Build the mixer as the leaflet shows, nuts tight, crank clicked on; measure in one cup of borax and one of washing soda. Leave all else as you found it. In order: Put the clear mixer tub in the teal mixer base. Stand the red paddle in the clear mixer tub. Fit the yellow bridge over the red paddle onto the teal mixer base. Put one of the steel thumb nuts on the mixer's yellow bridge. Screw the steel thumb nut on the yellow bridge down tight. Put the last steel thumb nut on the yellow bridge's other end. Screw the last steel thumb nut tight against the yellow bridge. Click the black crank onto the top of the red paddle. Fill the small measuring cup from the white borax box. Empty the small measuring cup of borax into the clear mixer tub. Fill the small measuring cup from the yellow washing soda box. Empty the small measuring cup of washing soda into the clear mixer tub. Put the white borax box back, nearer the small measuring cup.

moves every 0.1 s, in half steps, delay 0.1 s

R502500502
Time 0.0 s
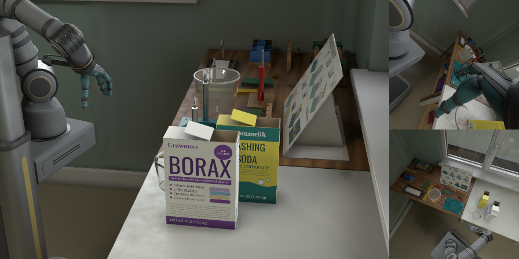C525 R433644616500600500545500589081t513490603i518589604m503590605e369584645

R504500526502500498500t500506501i500494501m500494500
R510500562507500497500t500511501i500489501m500488500
R517498596509500496500t500511501i500487501m500488500
R518498617512500494500t500512500i500489500m500488500
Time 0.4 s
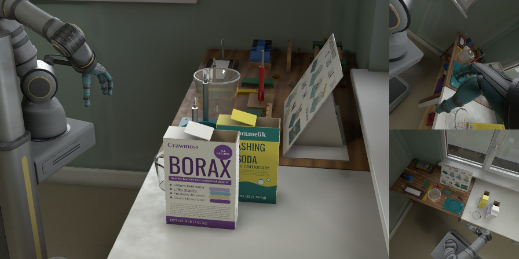C525 R434644620501600502545498589071t513498605i518580606m503581605e367585645

R516498602512500494500t500511500i500489500m500488500
R509500568t500512500i500490500m500488500
Rt500507500i500497500m500498500
Rt502526495i500484497m500492498
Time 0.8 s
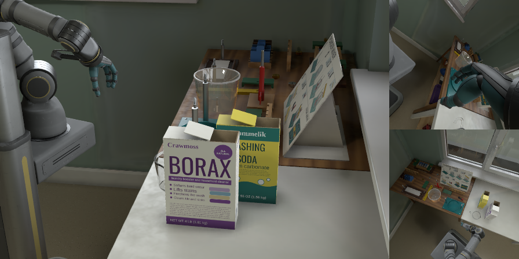C525 R436644635503600507544492589044t513511605i518567606m503567605e359588645

Rt500502500i500497500m500497500
Rt501512497i500490498m500493499
Rt499491501i500505501m500500501
hold
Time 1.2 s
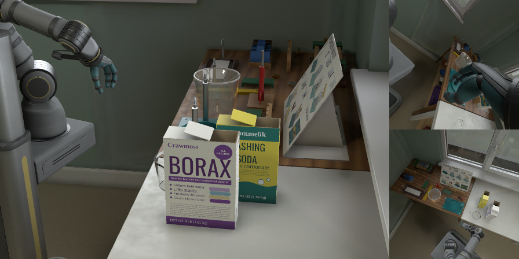C525 R436644636504600508544492589024t513523603i518558604m503562605e358588645

R503500503
hold
R505498503
hold
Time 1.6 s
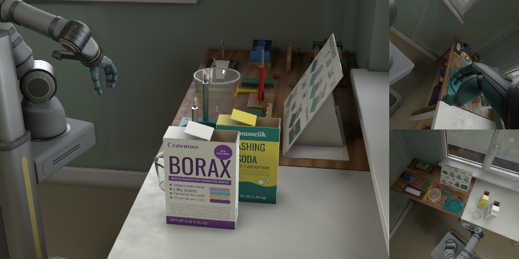C525 R436644636504600508544492589036t512515604i518564605m503563605e358588645

hold
R502500502
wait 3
B502502495
B505505488
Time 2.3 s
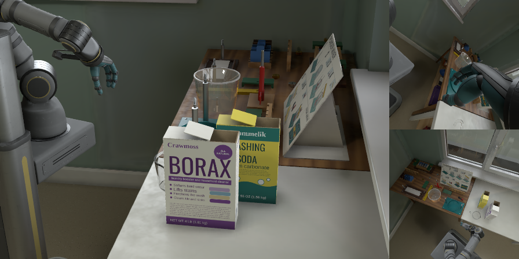C525 R436643636504600508544492589036t512515604i518564605m503563605e358588646

B509509479
B513513470
B517516462
B521519454
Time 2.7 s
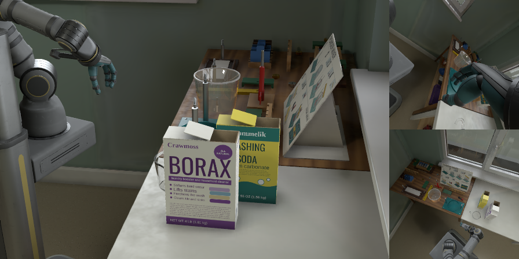C525 R434644637504600508550492586036t512515604i518564605m503563605e357588653

B524522446
B527525439
B530528433
B532530427
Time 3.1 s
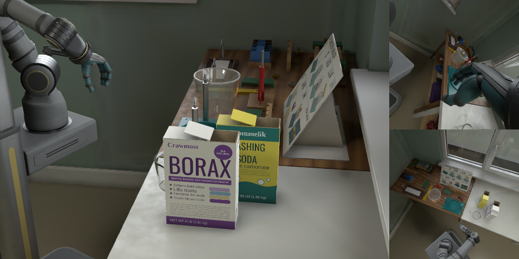C525 R429643642505600507563491578036t512515604i518564605m503563605e355588670

B535531422
B537532418
B539534415
B540535412
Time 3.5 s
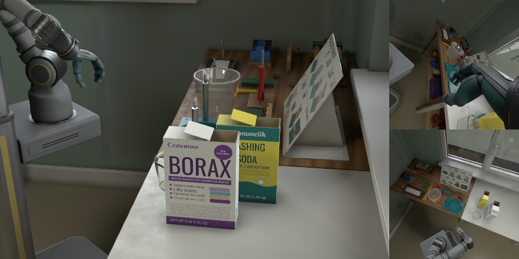C525 R423643648506600506576491564036t512515604i518564605m503563605e356588688

B541536410
B542536409
B541536409
B541536410
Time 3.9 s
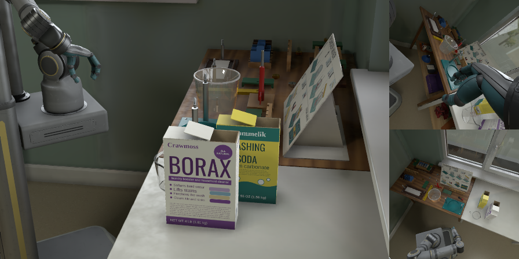C525 R418643658508600504589491544036t512515604i518564605m503563605e362588713

B540535412
B539534414
B537532418
B535531422
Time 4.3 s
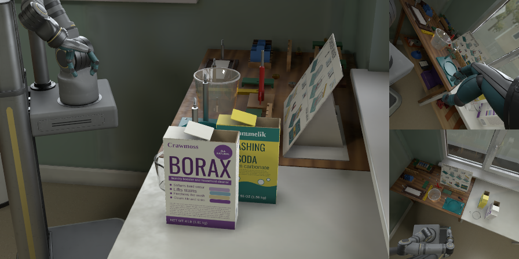C525 R416643670508600502598492518036t512515604i518564605m503563605e379588740

B532529428
B530527433
B527525440
B524522446
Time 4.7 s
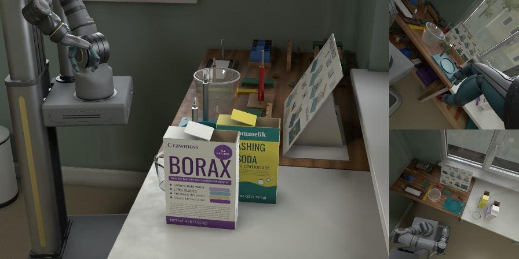C525 R416643678508600500600492501036t512515604i518564605m503563605e389588751

B520519454
B516515462
B512512471
B509509479
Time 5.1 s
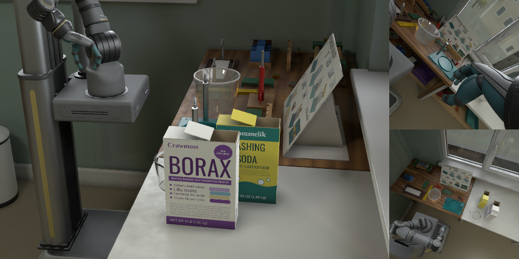C525 R417643684508600499599492486036t512515604i518564605m503563605e402588761

B505505488
B503504496
B502508500
B505518501
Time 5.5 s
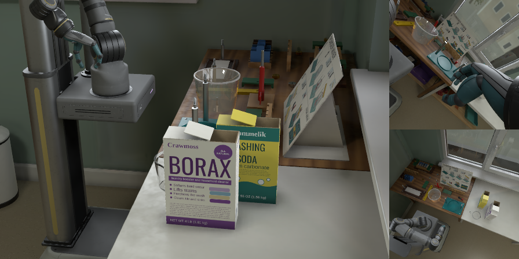C525 R417644685508600499598492483036t512515604i518564605m503563605e404588763

B508530500
B512540500
B514549500
B517556500
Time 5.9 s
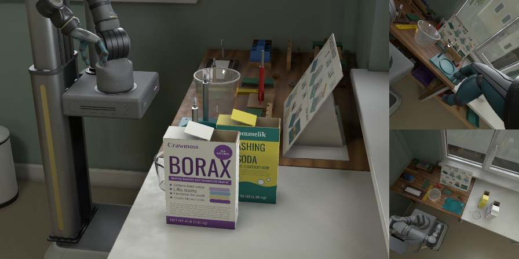C525 R423644697508600499598492483036t512515604i518564605m503563605e411588777

B518563500
B520568500
B520570500
B521571500
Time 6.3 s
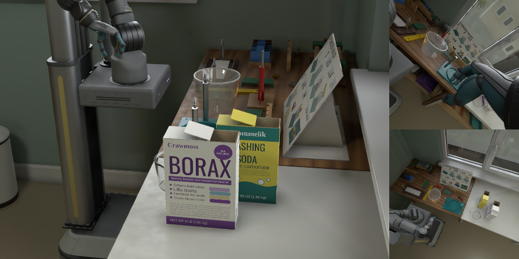C525 R434644721508600499598492483036t512515604i518564605m503563605e423588801

B520570500
B520568500
B518563500
B517557500
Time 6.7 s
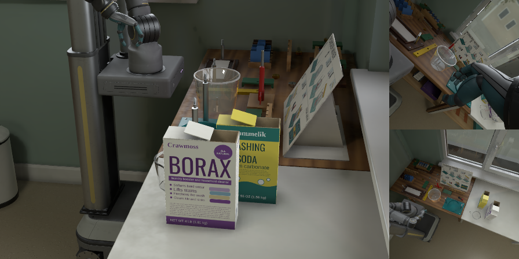C525 R446643744508600499598492483036t512515604i518564605m503563605e432588821

B514550500
B512541500
R501500496 B509531500
B506520500
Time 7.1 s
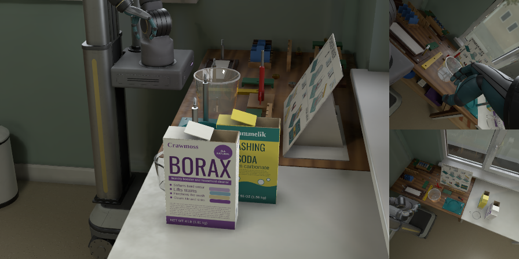C525 R455643763508600499598492483036t512515604i518564605m503563605e441588840

B503510500
hold
hold
hold
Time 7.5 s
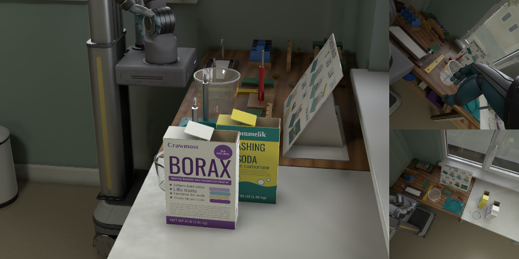C525 R457643768508600499598492483036t512515604i518564605m503563605e444588845

hold
R544504479500500492500
R585508460497500485500
R622512442497500479500
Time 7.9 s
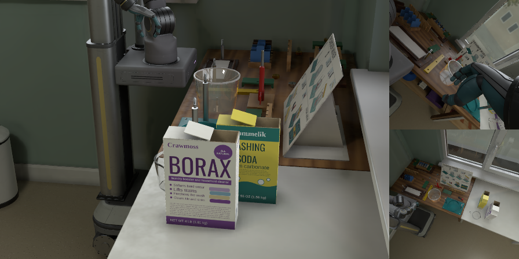C525 R459644767510599499598490483036t512515604i518564605m503563605e444587843

R638512435496500474500
R640514434496500474500
R640518434494500472500
R633534438494500472500
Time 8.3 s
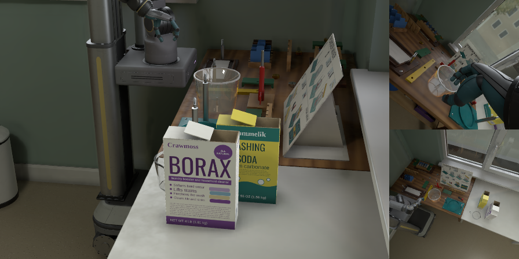C525 R480645757522597497596477484036t512515604i518564605m503563605e446584833

R620556443494500472500
R585586460495500476500
R549604476496500481500
R519592490495502487500
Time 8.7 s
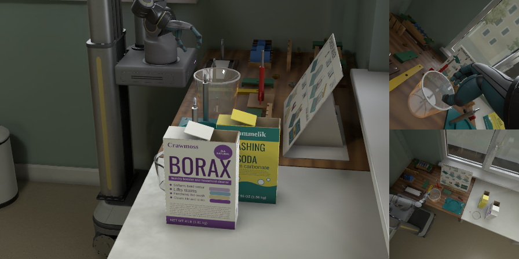C525 R498654749536593496592464485036t512515604i518564605m503563605e459581818

R503564495
R498534498
hold
hold
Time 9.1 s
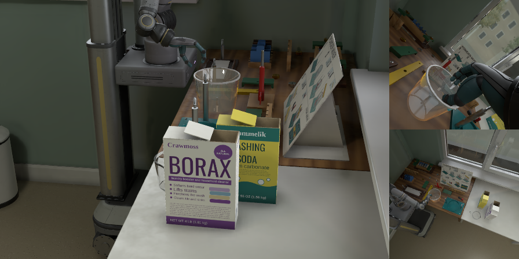C525 R499664748540591494590459485036t512515604i518564605m503563605e469582811

hold
hold
hold
R501524496e522508476
R499548494
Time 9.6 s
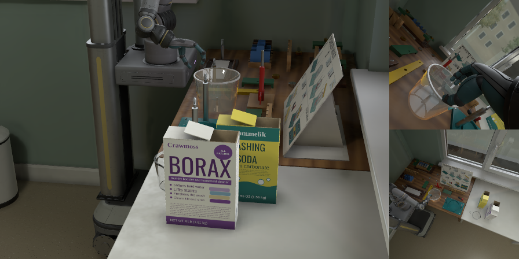C525 R499665748540591493590459485036t512515604i518564605m503563605e470583810

R498568491
R498574489
R498564491
R499552494
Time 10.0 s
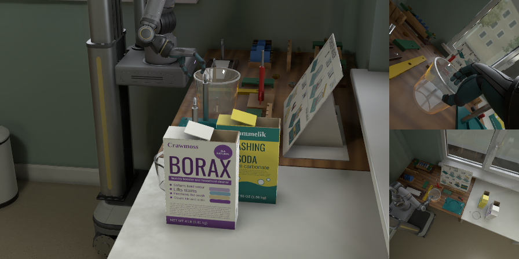C525 R498676747540591494590459485036t512515604i518564605m503563605e479588799

R499532496
hold
hold
hold
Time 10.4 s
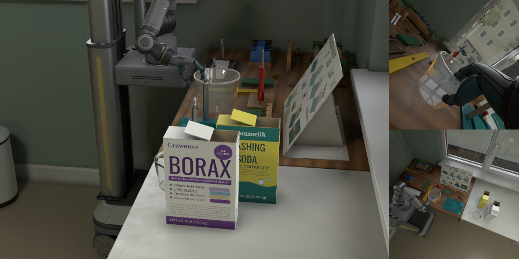C525 R498680746540591493590459485036t512515604i518564605m503563605e482590796

hold
R502500500t500505500i500494500m500495500
hold
Ri500494500m500495500
Rt500504500i500494500m500494500
Ri500494500m500495500
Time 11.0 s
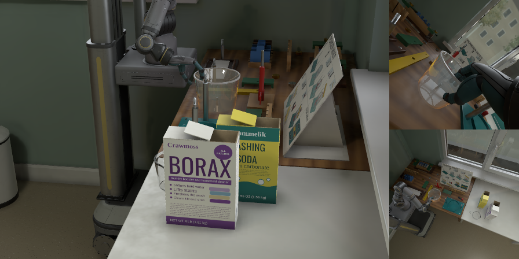C525 R498680746540591493590459485027t513519604i518558606m503559605e482590796

Rt500503501i500494500m500494500
Rt500504501i500494500m500494500
Rt500504500i500494500m500494500
Rt500506500i500494500m500494500
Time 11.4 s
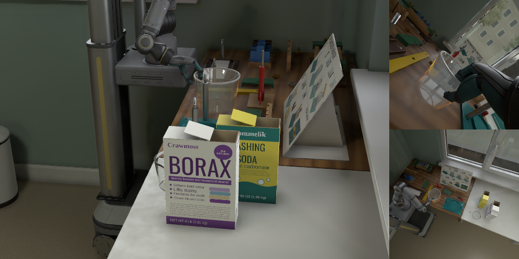C525 R498680746540591493590459485015t513523605i518550606m503551606e482590796

Rt500507500i500493500m500494500
Rt500506500m500494500
Rt500507499m500500499
R500488500t500503499i500496499m500499499
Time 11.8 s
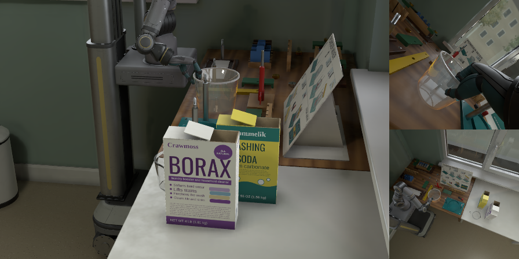C525 R498680746540591493590459485003t513529605i518545606m503545606e482590796

R500466500t501515494i499489495m500495497
R500448500t503526488i498481491m501490496
R502436500t505534481i497478488m501489494
R502442500t506533482i498481489m501488493
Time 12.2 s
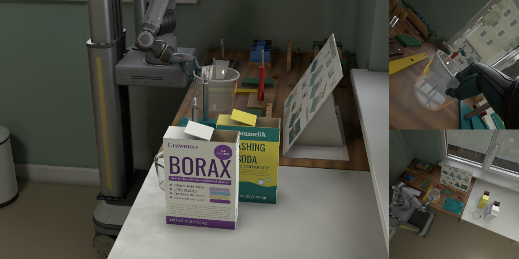C525 R498676746540592493590460485000t512530605i518541605m504544605e480588799

R502456500i498482490
Rt507531483m499487492
R500488498500500498500m503488493
hold
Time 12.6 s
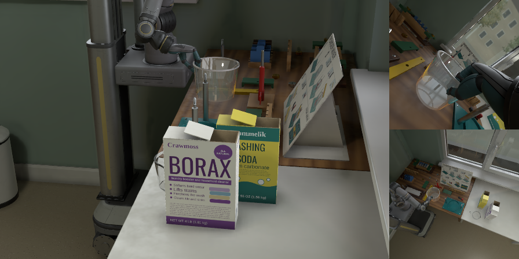C525 R498669746540592493590460485000t512532604i518541605m503543605e474584805

hold
R502498500
hold
hold
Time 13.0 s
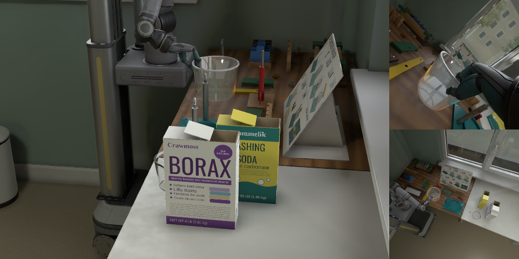C525 R498668746540591494590459485000t512531604i518541605m501542604e474584805

hold
hold
R470478481500502498500
R438456459500506498500
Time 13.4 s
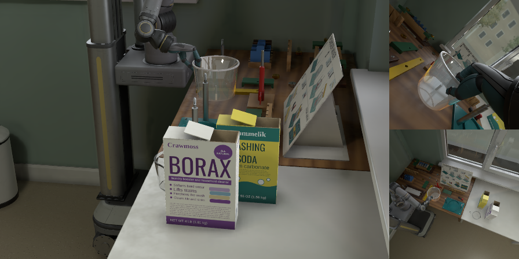C525 R498668746540591494590459485000t512531604i518541605m501543604e474584805

R409436442500510500500
R398430434500512500500
R397432431500512500500
R396440427500514498500
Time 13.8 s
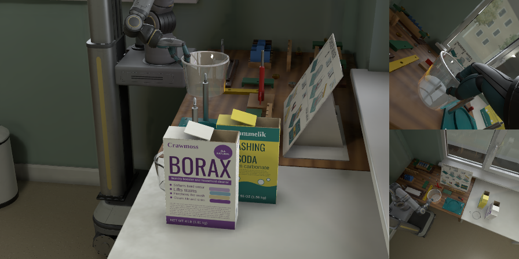C525 R487661739540591492589459482000t512531604i518541605m501543604e474585803

R395452419498516498500
R397466413498518498500
R398482407498520500500e483556406
R401496404500522500500
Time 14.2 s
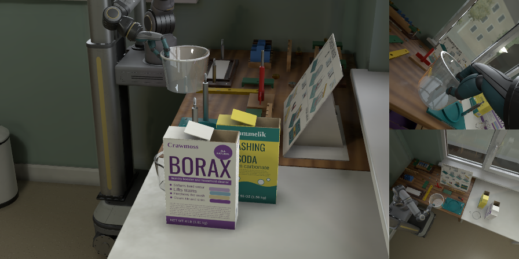C525 R469652725539591488587459473000t512531604i518541605m501543604e472592788

R402504400500524500500
R405508396500526498500
R420516392498528498500
R447524391498528498500
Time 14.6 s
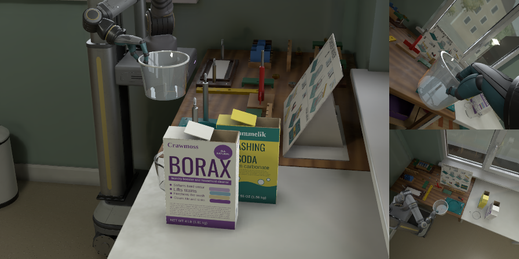C525 R453652709538591485583459463000t512531604i518541605m501543604e465602775

R502534408498526500500
R559542429498524500500
R605546454498518500500e565498504
R628548468498516500500
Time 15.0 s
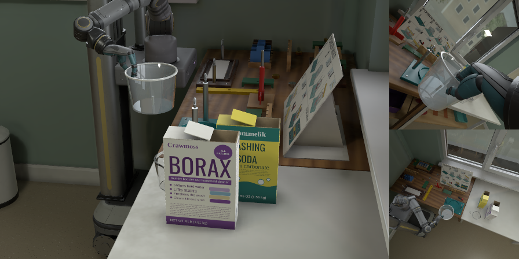C525 R453658695536591480577459452000t512531604i518541605m501542604e466607771

R636548478498512500500
R636548480498512500500
R631546483498512500500
R620542484500510500500t504532483i498480489m503489493
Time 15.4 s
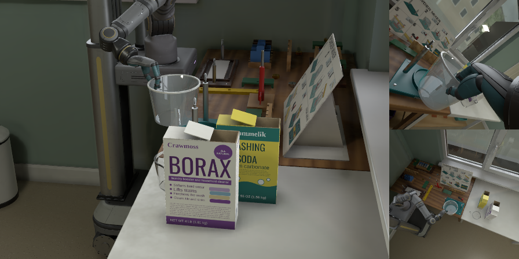C525 R473666691535591477574458447000t512531604i518541605m501542604e477605774

R591530488500508500500
R559520493
R530508496
hold
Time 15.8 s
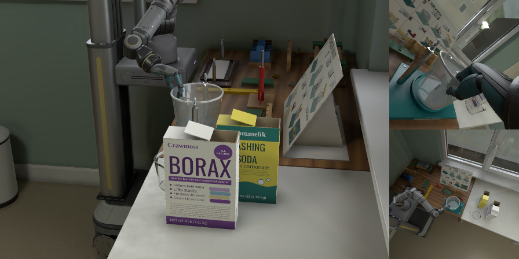C525 R486670689533591476572459444000t512531604i517541605m503543605e482605776

hold
hold
hold
hold
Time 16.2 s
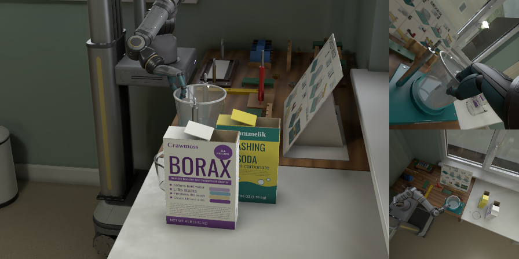C525 R488671689533591476572459444000t512531604i517541605m503543605e483605776

hold
R500496502
hold
hold
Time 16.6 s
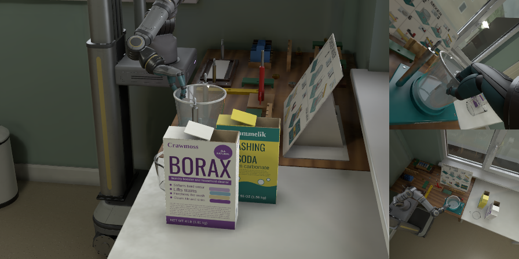C525 R488671689533591475572459444000t512531604i517541605m503543605e483605776

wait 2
R500502500498500498500
R500506498
R501510496
R501512496500500498500
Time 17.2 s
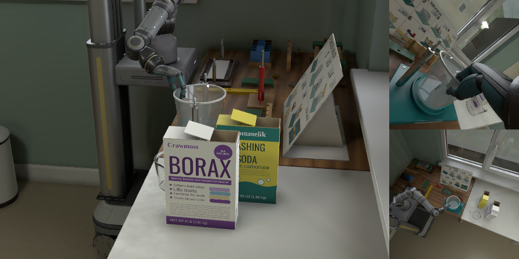C525 R487672689534591475571458444000t512531604i517541605m503543605e482606775

R500514498
R500514500
R502514502t506532483i498481490
R502512502
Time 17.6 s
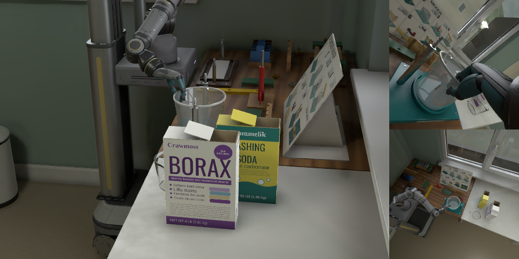C525 R487674688534591476571458444000t512531604i517541605m503543605e482607774

R502512502
R500512500
R500514500e506512493
R500512500
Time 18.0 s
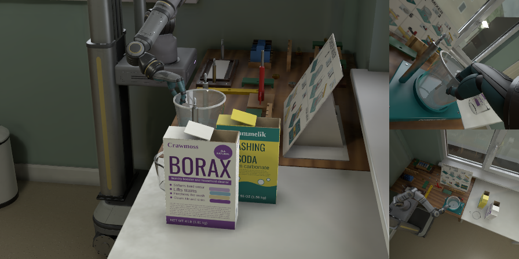C525 R487676689534591476571458444000t512532604i518542605m503543605e482608774

R502510500
R502498500
hold
hold
